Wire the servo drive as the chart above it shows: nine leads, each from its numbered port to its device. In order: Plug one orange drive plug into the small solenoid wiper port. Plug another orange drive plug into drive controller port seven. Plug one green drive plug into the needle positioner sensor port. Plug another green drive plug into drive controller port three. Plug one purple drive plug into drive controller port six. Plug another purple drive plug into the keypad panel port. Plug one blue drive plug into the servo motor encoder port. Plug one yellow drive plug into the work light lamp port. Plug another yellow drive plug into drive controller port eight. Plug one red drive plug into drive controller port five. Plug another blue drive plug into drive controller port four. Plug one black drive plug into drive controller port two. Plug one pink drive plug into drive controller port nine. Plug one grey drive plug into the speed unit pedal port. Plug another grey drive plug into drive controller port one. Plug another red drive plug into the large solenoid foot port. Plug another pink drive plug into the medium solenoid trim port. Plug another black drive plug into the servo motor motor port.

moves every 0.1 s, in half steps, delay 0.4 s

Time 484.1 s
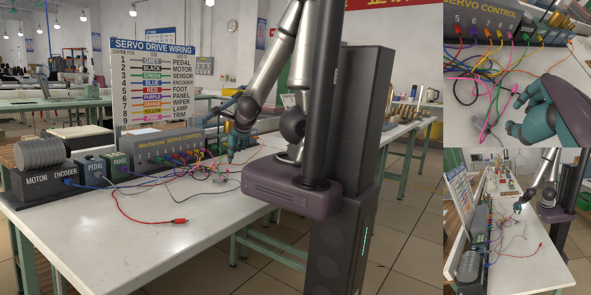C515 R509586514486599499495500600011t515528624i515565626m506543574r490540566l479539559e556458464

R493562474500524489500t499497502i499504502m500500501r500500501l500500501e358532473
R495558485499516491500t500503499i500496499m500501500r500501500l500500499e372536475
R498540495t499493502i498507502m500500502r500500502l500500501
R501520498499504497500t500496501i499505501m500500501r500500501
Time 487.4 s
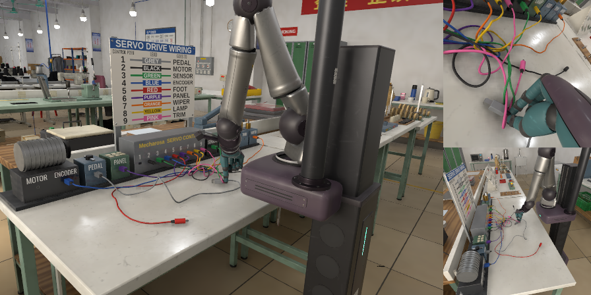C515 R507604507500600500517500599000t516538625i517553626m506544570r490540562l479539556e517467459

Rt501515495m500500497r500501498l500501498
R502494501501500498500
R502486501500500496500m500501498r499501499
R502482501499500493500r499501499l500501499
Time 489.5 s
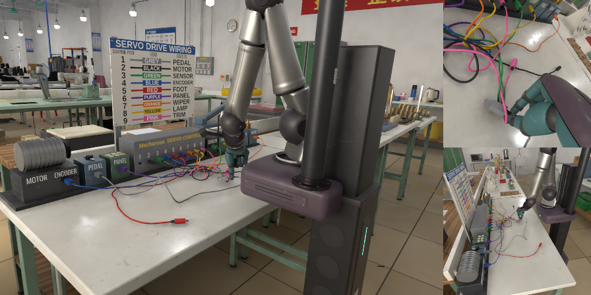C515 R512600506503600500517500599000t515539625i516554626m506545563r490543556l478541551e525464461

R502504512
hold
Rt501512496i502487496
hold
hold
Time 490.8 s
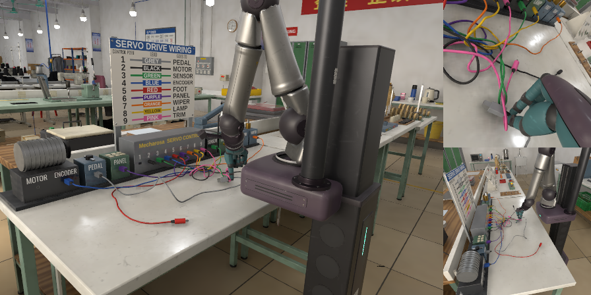C515 R513601508507600499513500599000t516537626i517552626m506545564r490542557l478541552e524464462

hold
Rm500499501
hold
R502498501501500498500
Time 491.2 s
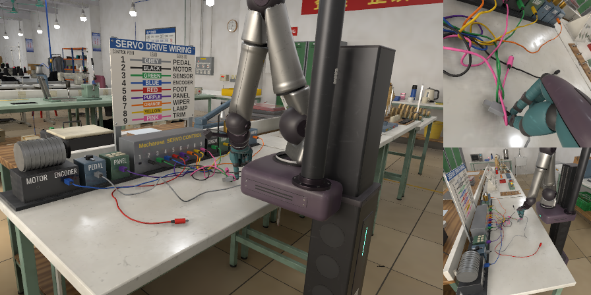C515 R516600508508600499510500599000t515538625i516553626m506545565r490542558l479541553e526463462

R497488503500500489500
R491478505499498482500
R491472505497498475500
R495476502497498475500
R498484499497498481500
hold
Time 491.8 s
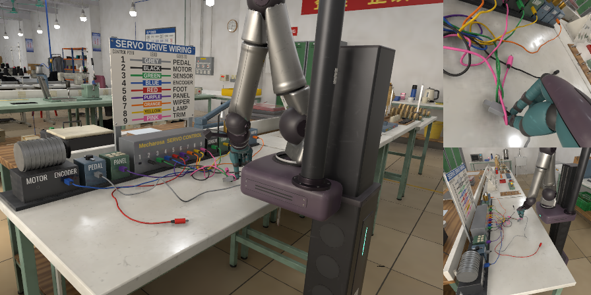C515 R516599508511599499510500599000t515538625i516553626m506544566r490542558l478540553e527463463

hold
hold
hold
R523492503500502489500
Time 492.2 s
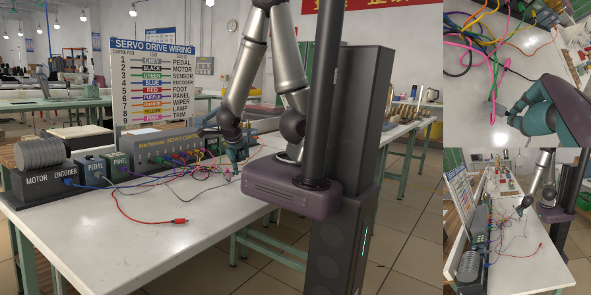C515 R515596509523597498509500600000t515538625i516553626m506544566r490542558l478540553e529462463

R542486502497508480500
R555484503497518481500
R552488504498526488500
R538494502500522496500
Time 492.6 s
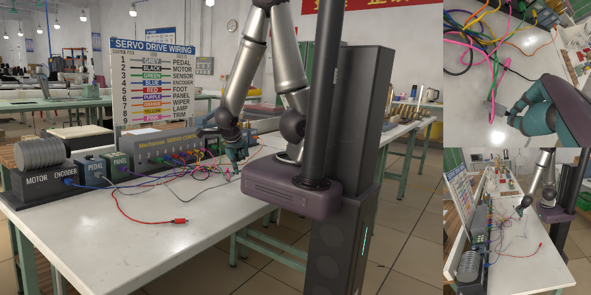C515 R516595509526597498509500600000t515538625i516553626m506544566r490542558l478540553e530462464

hold
hold
hold
hold
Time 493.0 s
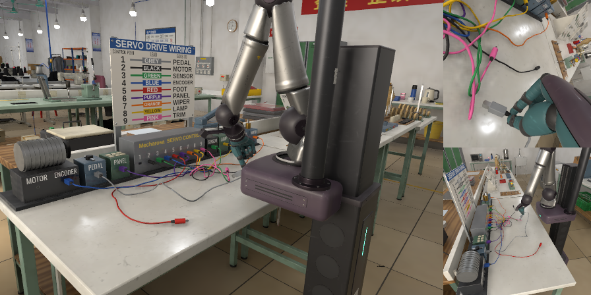C515 R524593509533594494519500598000t515538625i516553626m506544566r490542558l478540553e531462465

R507500505490510503500
R509502510479522509500
R512506513465538516500
R515508517459546522500
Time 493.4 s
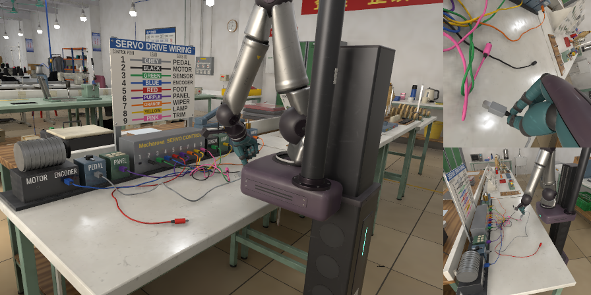C515 R525593509533594493522500597000t515538625i516553626m506544566r490542558l478540553e531462465

R516508515458546524500
R516508515462542526500l500500501
R514506512464540525500r500500501
R513506510470534522500e523502550
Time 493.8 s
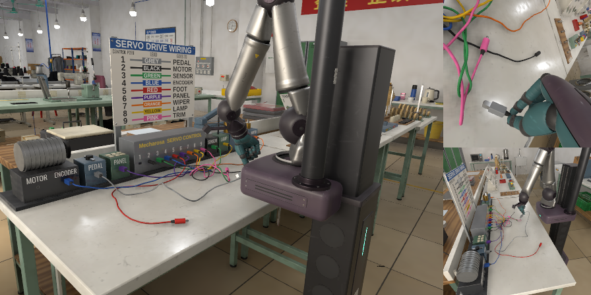C515 R526594509526594477535513593000t515538625i516553626m506544566r490542558l478540553e533461468

R512506507475528518500e538502556
R510504506481522516500e552502558
R510504506483520515500e559502556
R510504506485520516500e564504556
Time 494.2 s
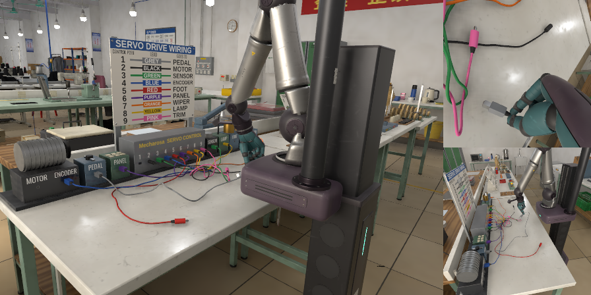C515 R528595511502587450554541574000t515538625i516553626m506544566r490542559l478540554e536461477

R510504506485520516500e566506555
R510510506483524517500e573512559
R513518505481530520500e584522570
R515526506478534523500e594530577
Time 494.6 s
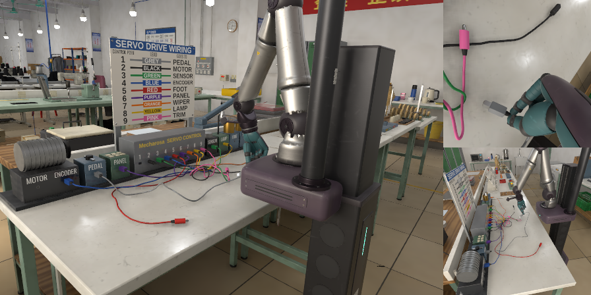C515 R528596511490581443558552563000t515538625i516553626m506544566r490542559l478540554e542461484

R515530506480534524500e595536575
R514532508482532523500e587538567
R509526506489524517500e563530547
hold
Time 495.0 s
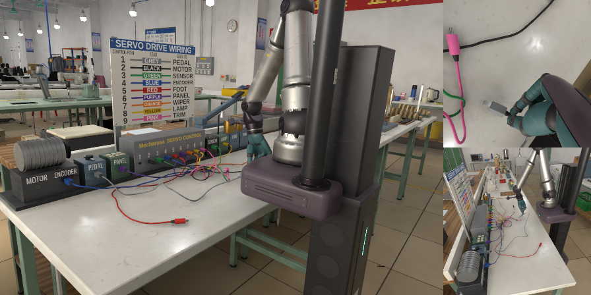C515 R529597512474574437560563549000t515538625i516553626m506544566r490542559l478540554e554463494

hold
hold
Rm500500501
hold
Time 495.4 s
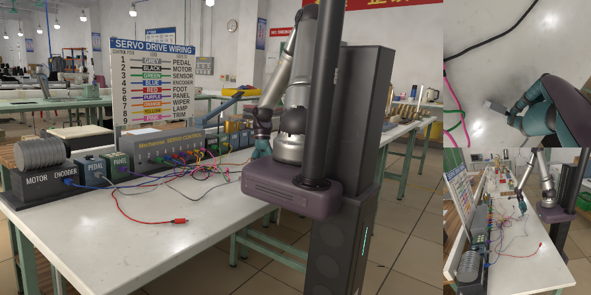C515 R531602513455563437559574533000t515538625i516552626m506544566r490542559l478540554e568469505

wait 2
R501500496
Rr500499501l501500501
Rm500500501
hold
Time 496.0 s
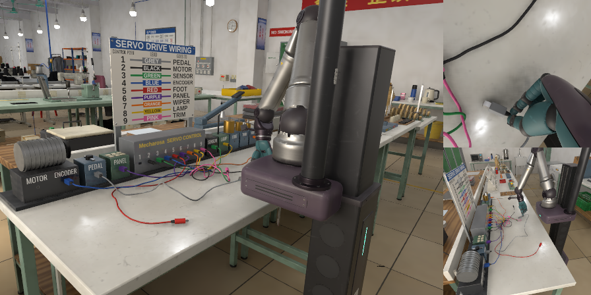C515 R531602513454563437559575532000t515538625i516553626m506544567r490542559l478540554e569470506

hold
Ri502491497
Rt501507498i501496499m500500502r500500502l500500502
Rt500500499i500503500m500500505r500498503l501498503
Rt500497499i499506499m500500506r500498504l500498503
Rt500496499i499507499r500499503l500499503
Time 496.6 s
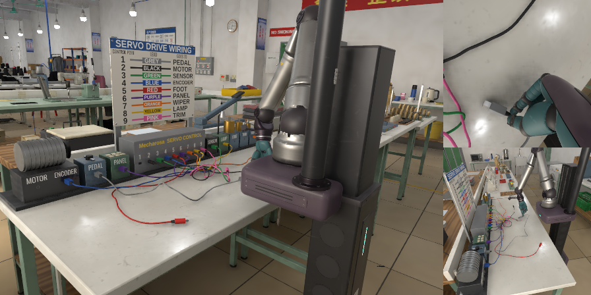C515 R531602513454563437559575532000t515538625i516553626m506544568r490541560l479540555e569470506

Ri499506498
Rt500499500i500503500r500501501
Rr500501501
Ri500499501
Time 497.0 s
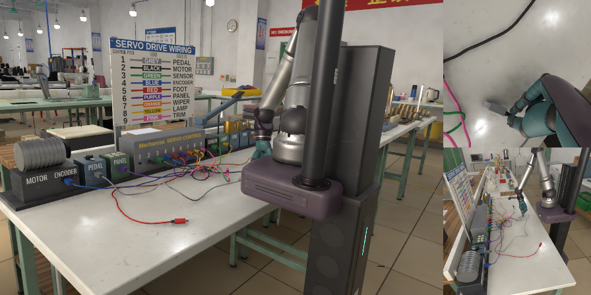C515 R531602513454563437559575532000t515537625i517555626m506544572r490539563l479539557e569470506

hold
hold
hold
hold
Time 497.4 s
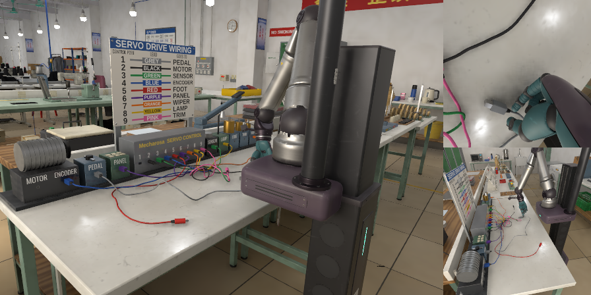C515 R531602513454563437559575532002t515535624i516559626m506544574r490540566l479539559e569470506

R505478504509498495500t500495500i499506500e494482465
R508456507519494486500e487464430
R505446504531488476500e471454405
R496450499542482465500t500498500e453454397
R490454494551478458500e437460393
R483454493557476454500
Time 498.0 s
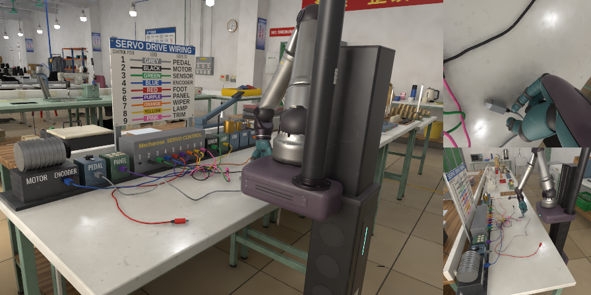C515 R531601513455565438560573533005t515532624i516561626m506544574r490540566l479539559e569469505

R483456493556478456500
R488462493552480462500
R491470494542484470500
R493478497533488477500
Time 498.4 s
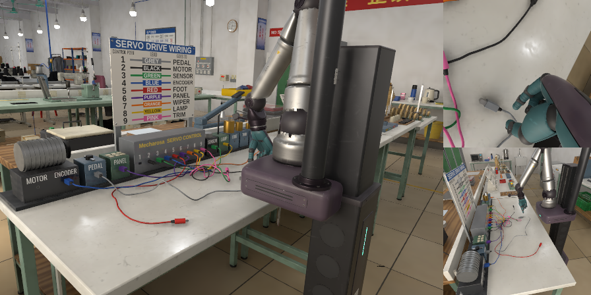C515 R531593514479587456568545558010t515530624i515564626m506544574r490540566l479539559e560461485

R494486498521492485500
hold
hold
R502498501
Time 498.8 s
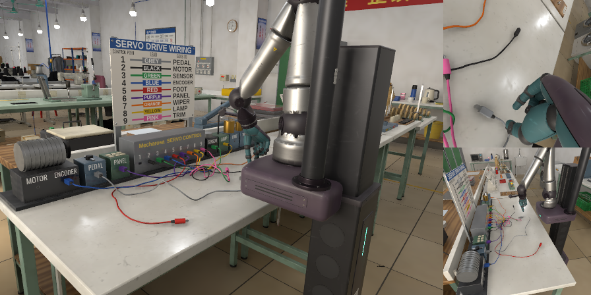C515 R530588514499597478567517572010t515530624i515564626m506544574r490540566l479539559e556459478

hold
hold
Rt500499500i500502500m500500501
Rt500490502i500512502m499501510
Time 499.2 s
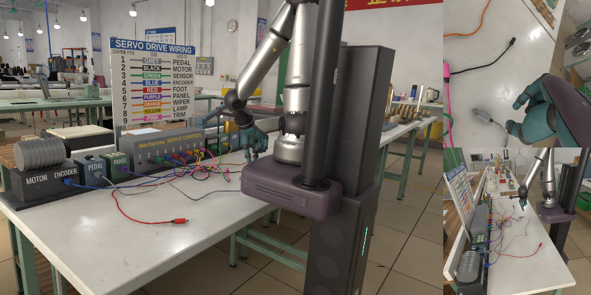C515 R530587514505599484566509575010t515530624i515564626m506544574r490540566l479539559e554459478

Rt499475502i502526502m498513533
Rt500466500i505534499m499542547
Rt500469496i507528496m499556537
Rt501481496i506516496m502543515
Rt500492498m502525502
hold
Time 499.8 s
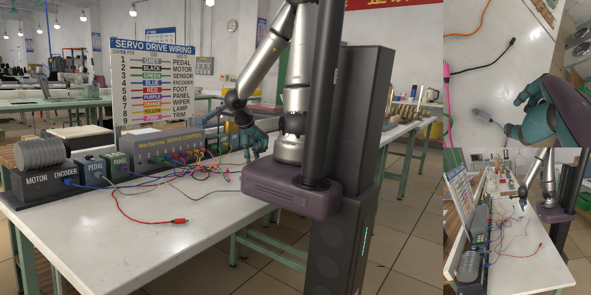C515 R530587514505599484566509575039t515513627i516584628m505549599r490540566l479539559e554459478

hold
hold
Rt500512502i501483502m500489500
Rt500516502
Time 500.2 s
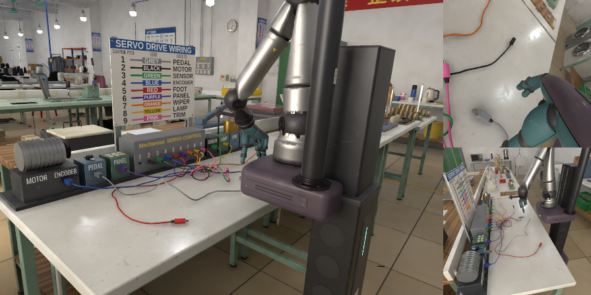C515 R530587514505599484566509575096t515488623i523605624m506601625r490540566l479539559e554459478

Rt500514501i500486501m500489500
Rt500509500i500490500m500489500
Rt500508499i500490499m500489499
Rt500510500i500490500m500488500
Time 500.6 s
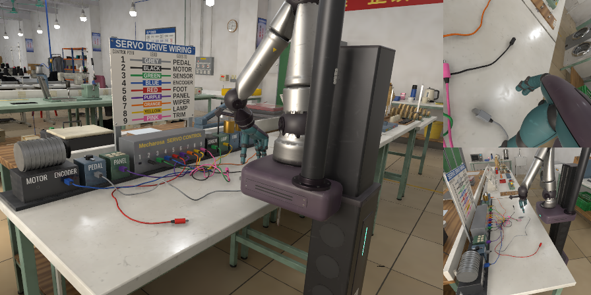C515 R530587514505599484566509575088t515494625i524596626m506600626r490540566l479539559e554459478

Rt500511500i500488500m500488500
Rt500511500i500488500m500488500
Rt500509500i500494500m500488500
Rt500510500i500495500m500495500
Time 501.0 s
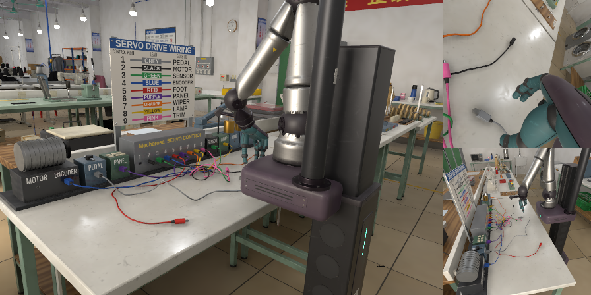C515 R530587514505599484566509575060t515509625i524581625m506585625r490540566l479539559e554459478

Rt500503500m500495500
Rt500504500
Rt500505499i499496499m500495499
Rt500501500i500499500m500499500
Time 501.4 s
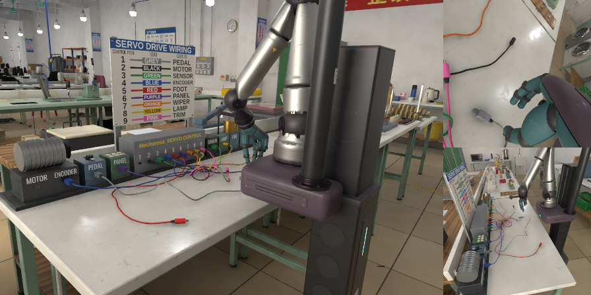C515 R530587514505599484566509575032t515522625i524569626m506570626r490540566l479539559e554459478

Rt500501500i500501500
hold
Ri500501500
hold
